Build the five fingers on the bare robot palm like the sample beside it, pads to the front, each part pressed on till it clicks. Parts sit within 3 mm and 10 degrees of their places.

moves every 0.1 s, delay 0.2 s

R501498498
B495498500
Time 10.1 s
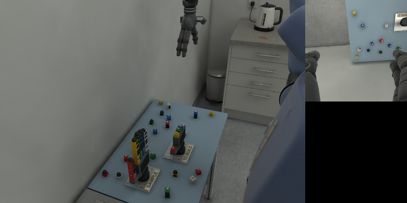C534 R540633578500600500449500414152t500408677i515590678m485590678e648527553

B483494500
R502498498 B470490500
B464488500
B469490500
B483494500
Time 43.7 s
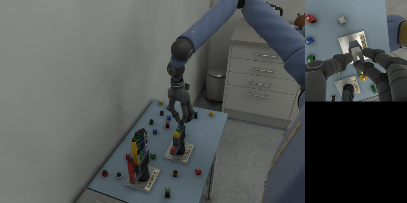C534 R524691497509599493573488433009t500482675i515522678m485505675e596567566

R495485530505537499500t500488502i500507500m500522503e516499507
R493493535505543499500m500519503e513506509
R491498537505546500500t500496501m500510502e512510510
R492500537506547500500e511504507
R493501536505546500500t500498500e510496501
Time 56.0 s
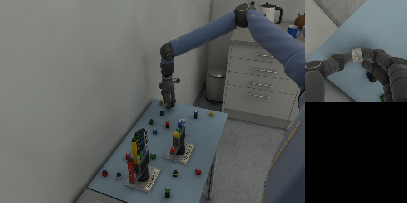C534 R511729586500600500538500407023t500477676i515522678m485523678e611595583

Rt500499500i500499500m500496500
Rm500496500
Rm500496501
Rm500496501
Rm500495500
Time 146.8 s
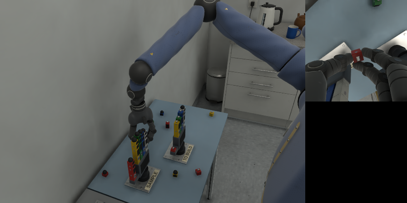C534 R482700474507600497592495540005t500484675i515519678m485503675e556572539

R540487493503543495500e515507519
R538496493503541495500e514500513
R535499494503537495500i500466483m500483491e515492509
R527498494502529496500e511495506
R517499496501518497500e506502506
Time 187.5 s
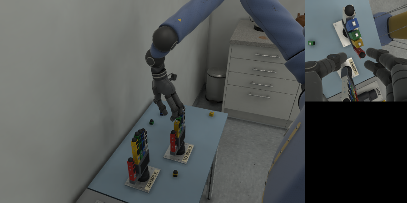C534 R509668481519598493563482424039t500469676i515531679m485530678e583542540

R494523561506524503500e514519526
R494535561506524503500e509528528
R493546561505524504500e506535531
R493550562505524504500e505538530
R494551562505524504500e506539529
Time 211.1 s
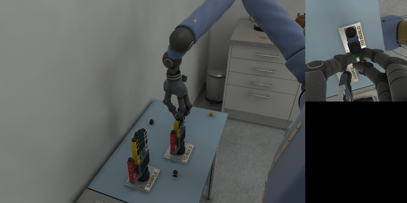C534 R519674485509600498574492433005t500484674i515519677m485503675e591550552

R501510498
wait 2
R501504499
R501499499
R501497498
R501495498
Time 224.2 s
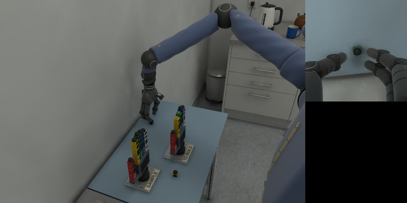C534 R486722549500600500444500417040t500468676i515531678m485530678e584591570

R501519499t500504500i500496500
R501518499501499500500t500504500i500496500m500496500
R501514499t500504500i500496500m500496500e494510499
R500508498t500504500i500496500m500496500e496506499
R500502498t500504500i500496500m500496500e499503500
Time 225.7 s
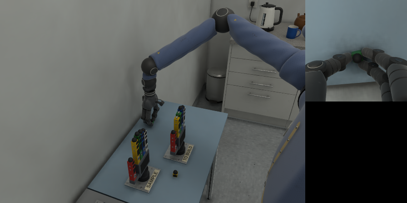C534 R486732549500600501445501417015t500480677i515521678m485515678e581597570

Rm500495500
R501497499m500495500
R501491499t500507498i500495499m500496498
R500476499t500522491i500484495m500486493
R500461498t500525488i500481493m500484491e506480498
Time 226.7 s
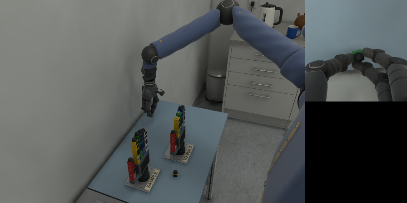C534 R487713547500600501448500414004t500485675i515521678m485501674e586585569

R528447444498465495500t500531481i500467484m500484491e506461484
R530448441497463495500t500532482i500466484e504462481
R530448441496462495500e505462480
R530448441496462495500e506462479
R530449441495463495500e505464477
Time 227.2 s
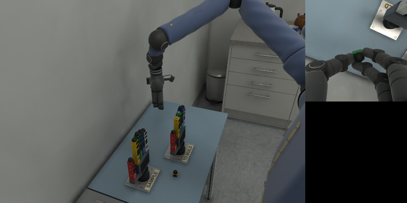C534 R500685522505600499501499400003t500486674i515522678m485501674e591564562

R529456443495464495500e504469478
R526467447495467496500e501476481
R520489459495474496500t500531482i500465483m500485493e495490489
R514508472496483497500e490502496
R507515486497491498500
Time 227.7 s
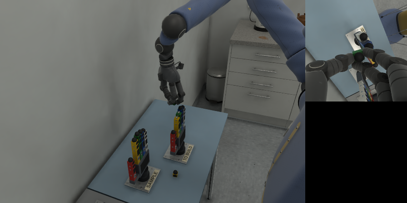C534 R514661493512599498562491422003t500486674i515522678m485501674e595545550

R502511494
R501505497
Rt500529484i500466484m500488494
Rt500524488i500470486m500492496
Rt500521490i500472488m500494498
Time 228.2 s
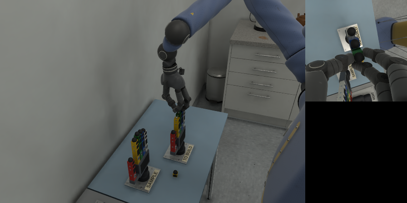C534 R518666485515599496573487433003t500486674i515522678m485501675e591546549

hold
R500500499500499501500m500494497
R501501499499497502500
R501503499
R501505499500499501500
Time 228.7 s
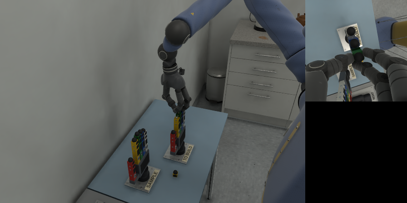C534 R518666485514599496574487434004t500486675i515521678m485501675e591546549

R500505499
R500505498t500524488i500471486
Rt500527486i500468485m500491496
Rt500530483i500466483m500488494
Rt500532482i500464482m500487494
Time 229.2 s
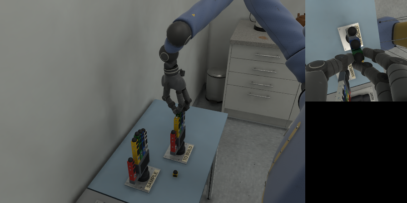C534 R518668485513599496576488436003t500486675i515521678m485501675e592548551

Rt500531482
R501503499
R501507499
R501511499
R500511499
R501510498t500531482i500469487m500481488
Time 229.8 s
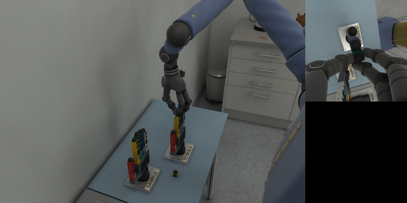C534 R518670485513599496576488436002t500487674i515522677m485500675e591548551

hold
hold
Rt500528484m500492495
R502507497
hold
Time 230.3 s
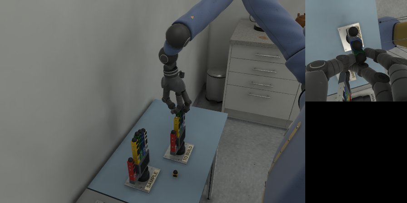C534 R518670486513599496575488435000t500490672i515525678m485491669e591549551

R502503497
R502500497
R502498497
R502496497
R502496497i500466486
Re502498500
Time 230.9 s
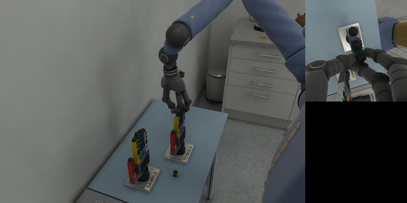C534 R518670486513599496575488435000t500489673i515525678m485491669e591549551

hold
hold
R501499496t500522488i500474490m500494496
R500500495t500508497i500491498m500498499
Rt500499500i500501500m500501500
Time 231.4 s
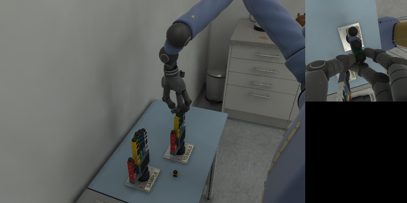C534 R518670486512599496576488436000t500489673i515524679m485491669e591548551

Rt500498500i500502500m500502500
Rt500497500i500503500m500504501
R501500496t500496500i500504500m500506501
R501498494t500485502i500512499m500523505
R500496489500500501500t500483503i500509499m500534508
R498496475501498503500t500483504i500504499m500534509
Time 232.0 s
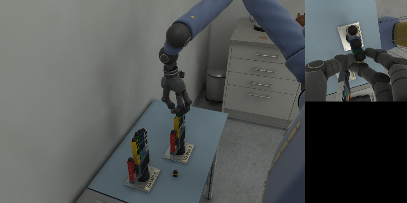C534 R518670485513599496576488436000t500487673i515528679m485491669e591548550

R496502462501497504500t500491502i500497500m500524505
R495518450501496505500i500495500e469505481
R494534445501496506500e459512478
R495544448501496506500m500503501e454520477
R496549456501496505500m500501501e454527480
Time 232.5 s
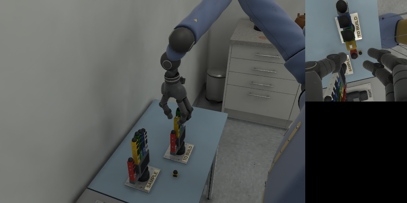C534 R516672470507600498579493439040t500468676i515533678m485528677e582548544

R498551471e461531487
R499551485500499502500e469534495
R500551494e475536501
R501550498e479536503
R501546499e481534503
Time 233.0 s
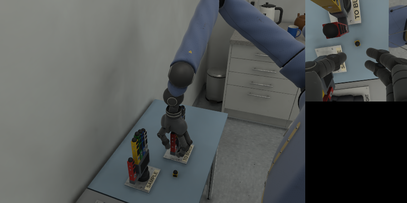C534 R513698451501600501582499443041t500468676i515531678m485531678e559560534

R500540499500500501500e484531502
R500527498e489522501
R501514499
R501504499
hold
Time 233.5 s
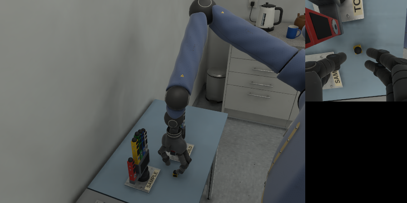C534 R513721451501600500582500443041t500468676i515531678m485531678e549576534

hold
hold
R500506499t500505500i500495500m500494500
R500514499
R500519499i500495500
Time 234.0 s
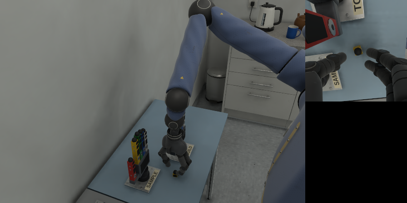C534 R513722451500600500582500443041t500468676i515531678m485531678e549577534

R500519499t500505500i500495500m500494500
R501515499t500505500i500495500m500494500
R501508499i500495500m500494500
R500503499t500505500i500495500m500494500
R500501499t500504500i500495500m500495500
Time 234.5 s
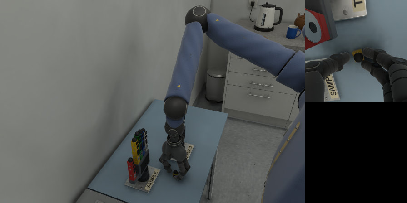C534 R513732451500600500582500443024t500476676i515523678m485521678e546584534

Rt500504500i500495500m500495500
Rt500504500i500495500m500494500
Rt500499500i500499500
Rt500499500m500495500
Rm500494500
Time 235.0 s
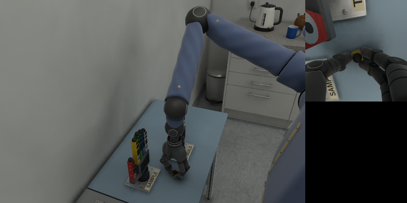C534 R513732451500600500582500443014t500481677i515519678m485516678e546585534

R500501499500500501500
Rm500494500
Rt500501500i500499500m500499500
Rt500506498i500496498m500496498
Rt500510496i500492497m500494496
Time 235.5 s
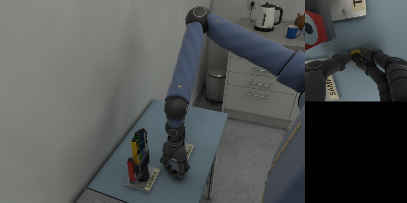C534 R513732451500600500582500443013t500479677i515518678m485511679e546585535

R501499498501500499500t500512495i500490496m500492496
R503496497500500498500t500510496i500491497e499498496
R506495494500500496500e498497495
R509496493500501494500i500490497m500496499e496499494
R507499493500501494500t500505498i500493498m500499500e495502494
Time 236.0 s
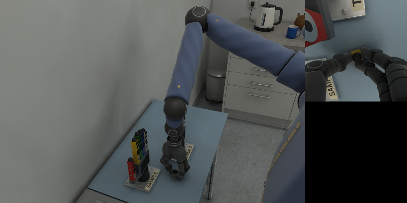C534 R513732451501600500582499443008t500482675i515517677m485508676e546585534

R504501495500500496500e496505497
R503504497
R501505499
hold
Rt500506499i500491497m500497499
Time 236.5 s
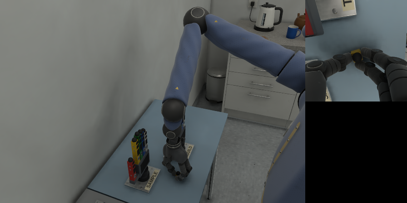C534 R517732448509600500581493442009t500482675i515518678m485508677e544585531

Rt500507498i500490496
Rt500508498i500489496m500495498
Rt500506498i500492497m500496499
R501503498t500502499i500497499m500499499
R501503497t500499500i500501500m500501500
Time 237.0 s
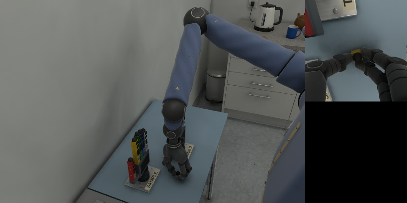C534 R516732448508600500581493442008t500483675i515518678m485508677e543585532

Rt500497500i500502500m500503500
Rt500496501i500503500m500504500
Rt500495501i500504500m500505500
R500502497t500484502i500512500m500522501
R500498497t500480503i500510500
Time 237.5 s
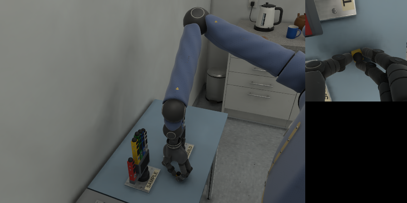C534 R517732448508600500581493442012t500481674i515521678m485511677e543585531

R500492498500501500500t500478503i500507500m500517501
R503483499501507500500t500482503m500507501
R509475497501515501500t500498501m500501501
R520478493502526502500t500507500e510499514
R528486490503535502500t500510500m500499500
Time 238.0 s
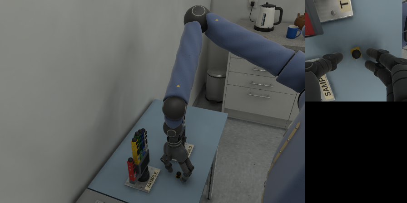C534 R517729448509600500579493439049t500460677i515531678m485531678e544583532

R526494491502540502500
R518497494502543502500t500503500e502508506
R502500501502545502500e503507508
R486500507501545503500
R478499511501541503500
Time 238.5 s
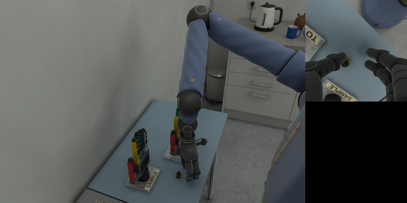C534 R528722444504600500527499404041t500467677i515531678m485530678e547584536

R478499511501536502500e505507510
R485499506500526502500e504503506
R493499502500514501500e503502504
R498498500500505501500e502503503
hold
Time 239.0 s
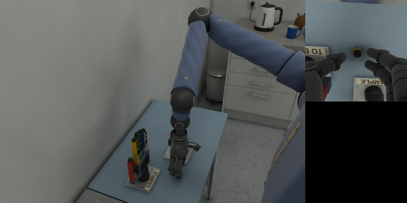C534 R519722450500600500457500410041t500467677i515531678m485530678e550587540

hold
R501500499500500500500
Rt500504500i500497500m500497500
R500505499t500506500i500494500m500494500
R499513499501501500500t500506500
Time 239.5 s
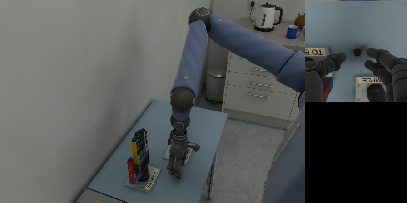C534 R518722450500600500455500411041t500467677i515531678m485530678e550588541

R499518499t500506500i500494500m500494500
R500519499t500506500i500494500m500494500
R501516500t500506500i500494500m500494500
R501511499t500506500i500494500m500494500
R500504499t500506500i500494500m500494500
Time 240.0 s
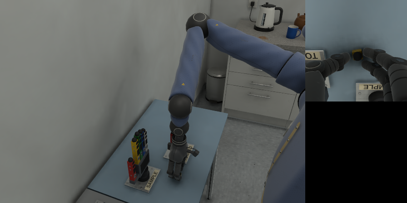C534 R518730450500600500454501411023t500477677i515523678m485522678e547593540

Rt500506500i500494500m500494500
Rt500501499i500500499m500494499
Ri500500499m500494500
Rm500494500
Rm500494500
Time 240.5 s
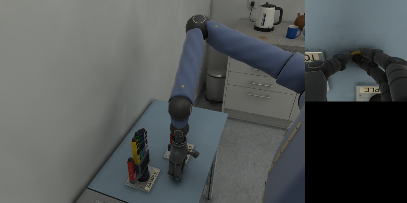C534 R518732450500600501454501411015t500480677i515520678m485515678e547595540

R500502499t500501500m500494500
Rt500505498i500497499m500496498
Rt500519492i500486495m500486493
Rt500532483i500476489m500477487
Rt500535480i500471487m500474486
